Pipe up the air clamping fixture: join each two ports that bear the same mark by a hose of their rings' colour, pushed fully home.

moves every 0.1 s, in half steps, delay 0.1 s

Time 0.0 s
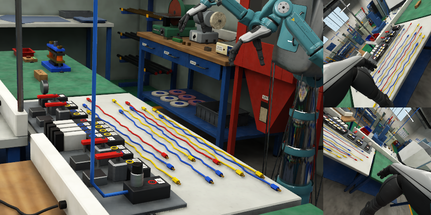C516 R547573861500600500401500484096t515488623i521606624m504606625e633560871 L584577680500600500599500516096t515512623i521394624m504394625e660573661

hold
B503500502
B511499506
B522499511
B533499517
B543499522
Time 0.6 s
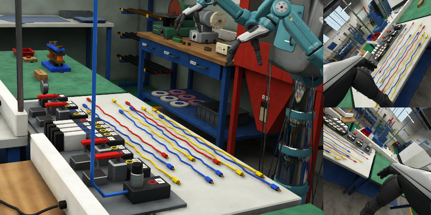C516 R539573858500600500402500482096t515488623i521606624m504606625e626560870 L580577678500600500598500518096t515512623i521394624m504394625e658573661

B551498526
B557498529
B562498532
B565498534
B567499535
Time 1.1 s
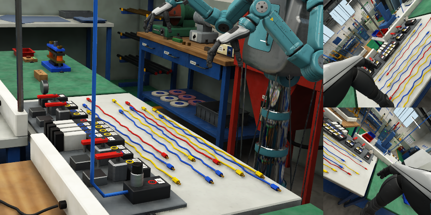C516 R499573839500600500404500471096t515488623i521606624m504606625e587560861 L559577664500600500596500529096t515512623i521394624m504394625e640573656

B566499534
B563498533
B559498531
B553499528
B545499523
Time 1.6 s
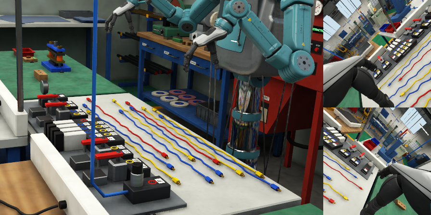C516 R460573814500600500408500461096t515488623i521606624m504606625e540560844 L540577646500600501592500540096t515512623i521394624m504394625e619573647

B536499519
B526499514
B515499508
hold
hold
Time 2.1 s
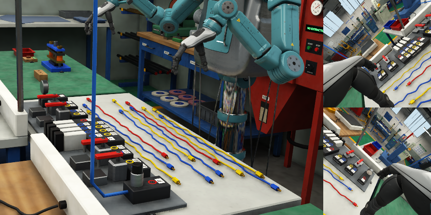C516 R439573797500600500411500455096t515488623i521606624m504606625e518560833 L529577636500600501589500546096t515512623i521394624m504394625e609573641

hold
hold
hold
hold
hold
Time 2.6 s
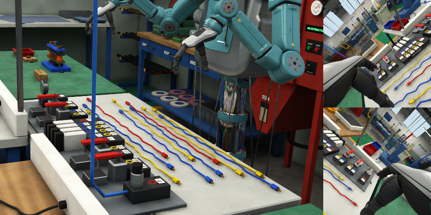C516 R440573798500600500411500455096t515488623i521606624m504606625e518560833 L530577636500600501589500546096t515512623i521394624m504394625e609573642

hold
hold
hold
R500498500e494506500 L500498500e491510496
Re491512502 Le484516492
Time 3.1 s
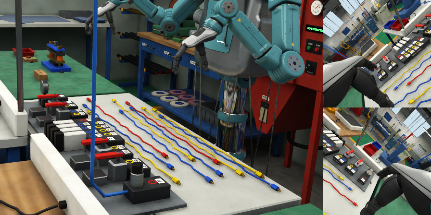C516 R440573798500600500411500455096t515488623i521606624m504606625e518560833 L530577636500600501589500546096t515512623i521394624m504394625e609573641

Re489514503 Le480520489
Re487514503 Le479518486
Re485518502 Le477522486
R500498500e483520504 L500498500e471524484
Re481520503 Le467526483
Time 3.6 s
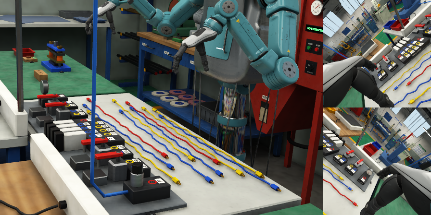C516 R440573798500600500411500455096t515488623i521606624m504606625e515564834 L530577636500600500589500546096t515512623i521394624m504394625e604578639

Re479522503 Le466524481
Re479522503 Le473514466
Re479520503 Le487496445
Re478520505 Le498484435
Re479520503 Le499480438
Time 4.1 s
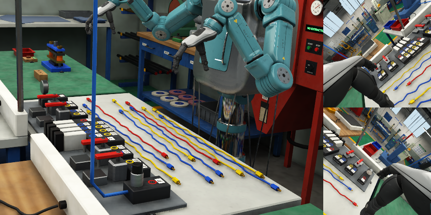C516 R440573798500600500411500455096t515488623i521606624m504606625e510570835 L530577636500600500589500546096t515512623i521394624m504394625e597582631

Re479518503 Le497482446
Re479518503 Le495484453
Re479518503 Le492486459
R500500500e479518503 Le488492464
Re479516501 Le489494470
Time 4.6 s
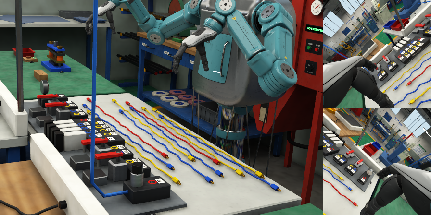C516 R440573798500600500411500455096t515488623i521606624m504606625e504575836 L530577636500600500589500546096t515512623i521394624m504394625e596577617

Re483514502 L500500500e491494477
Re485510500 Le494496482
R500502500e489508501 L500502500e495496486
Re492508500 Le497498489
hold
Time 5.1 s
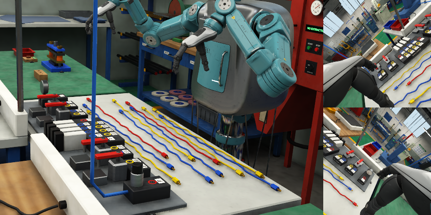C516 R440573798500600500411500455096t515488623i521606624m504606625e500578836 L530577636500600500589500546096t515512623i521394624m504394625e594576611

hold
hold
hold
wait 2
Li499500500m500504500
Li498500500m500524497
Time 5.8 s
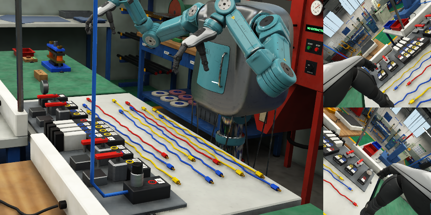C516 R440573798500600500411500455096t515488623i521606624m504606625e499578836 L530577636500600500589500545096t515512623i521394624m504394625e594576611

Li496500500m501550480
Li495500500m502555456
Lm501534457
Lm501513473
hold
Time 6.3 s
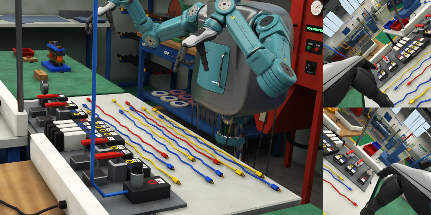C516 R440573798500600500411500455096t515488623i521606624m504606625e499578836 L530577636500600500589500545073t515512623i516395624m505454586e594576611

Lm501501495
hold
Ri499500500m500496500 Lm500500497
Ri497500500m500476497
Ri496500500m501449480
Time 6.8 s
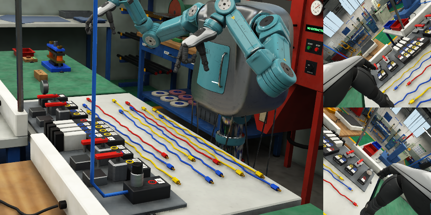C516 R440573798500600500411500455096t515488623i521606624m504606625e499578836 L530577636500600500589500545071t515512623i515396624m507456575e594576611

Ri495500500m502445456
Rm502466457
Rm501488473
hold
Rm500499495
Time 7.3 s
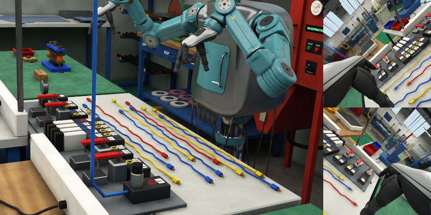C516 R440573798500600500411500455072t515488623i515605624m506545582e499578836 L530577636500600500589500545071t515512623i515396624m506457574e594576611

hold
R498502500
R492512498500498500500
R480534497499494498500e508504510
R468560496497492495500e516502518
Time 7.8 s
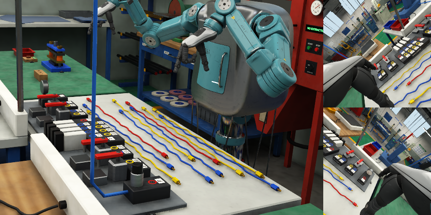C516 R439574797500600500411500454072t515488623i515605624m506544575e499579836 L530577636500600500589500545071t515512623i515396624m506457574e594576611

R456584501495492495500e523502522
R452604509495492497500e529502524
R453624521494496499500e532502527
R458634537e534498529
R464634553499504504500e531496526
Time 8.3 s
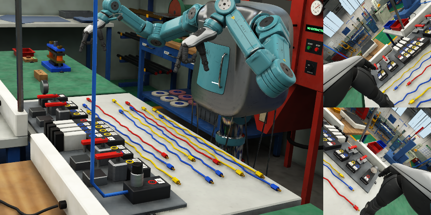C516 R430593798504600497414502449072t515488623i515605624m506544575e505579841 L530577636500600500589500545071t515512623i515396624m506457574e593576610

R474622563503506505500e527494523
R486604564507506506500e522492520
R492578556507506506500e517492515
R497548538505506505500e512496509
R499520518e505498505
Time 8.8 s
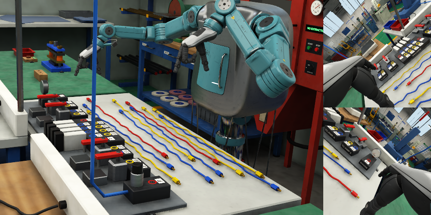C516 R423626814501600499412500452072t515488623i515605624m506544575e511577847 L530577636500600500589500545071t515512623i515396624m506457574e593576610

hold
hold
hold
R500500500
hold
L494508500502500500500
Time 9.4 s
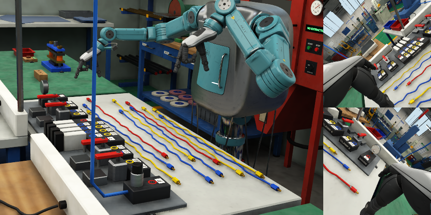C516 R422628816500600500411500454072t515488623i515605624m506544575e512577847 L530577636500600500589500545071t515512623i515396624m506457574e593576610

L482524499504500501500
L465550499506498501500
L453576498505498503500e506554526
L447602499505498503500e509572537
L452622500501498502500e517580546
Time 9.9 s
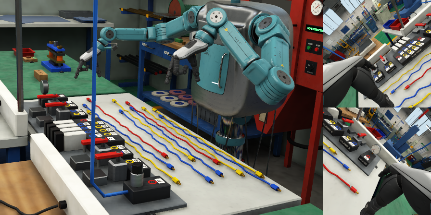C516 R422628816500600500411500454072t515488623i515605624m506544575e512577847 L522589636499600504589499546071t515512623i515396624m506457574e594582613

L462636505498498501500e527580550
L477636509496498501500e534572554
L491624512494500499500e534562552
L499600512492502498500e530548545
L504568509494502499500e523532533
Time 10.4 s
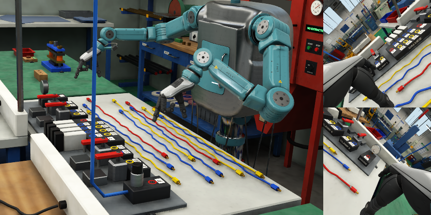C516 R423628816500600500411500454072t515488623i515605624m506544575e512577847 L515622638500600502588499547071t515512623i515396624m506457574e600601626

L503534505496500499500
L501510502498500500500
L500502500
hold
hold
R500506500i500498501 L500504500i500502500
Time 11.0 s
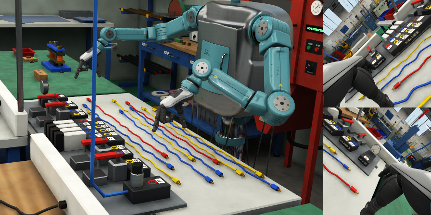C516 R422628816500600500411500454072t515488623i515605624m506544575e512577847 L515629639500600500588500547071t515512623i515396624m506457574e603606630

R500532500t500506502i500488502 L500530500t500494501i500507501
R500560500500498498500t500511501i500483499 L500558500t500489501i500512500
R500570500t500511501i500486497 L502570500t500488501i500508499
R500562498t500510500i500490490 L502564500t500489499i500505498
R500546498t500509496i501490484 L500546502t500489493i500506490
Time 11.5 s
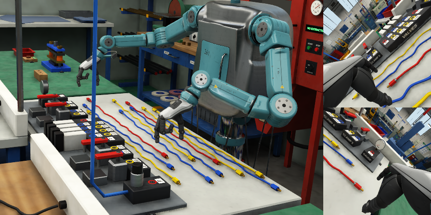C516 R423638816501600500412501453054t515498625i515588624m506544575e512582845 L516638639500600500588500547054t515502624i515410626m506457574e606608633

R500530500t500511489i501490487 L500530502t500488486i500511483
R500516502t500512483i501490492 L500516500t501489484i501510484
R500508500t500509486i501490498 L500508498t501491488i501509491
R500502500t501511492i501494500 Lt501488494i501510497
Rt501510497i500496500 L500500500t499497498i500502498
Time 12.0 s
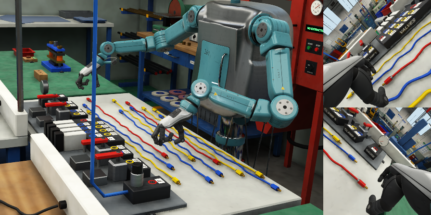C516 R423646816501600500412501453027t516516608i517571608m506544575e512586842 L516646639500600500588500547027t517483607i516425608m506457574e608609635

Rt500502499i500497499m500500499 Lt501488497i502510496m500500497
Rt501508497i502488495m500500497 Lt500499500i500503501m501500500
Rt500501500i500500499m500500499 Lm500500501
Rt500502500i499503501m500500501 Lt500501501
Rt500500501 Lt500494498i501507497m500500499
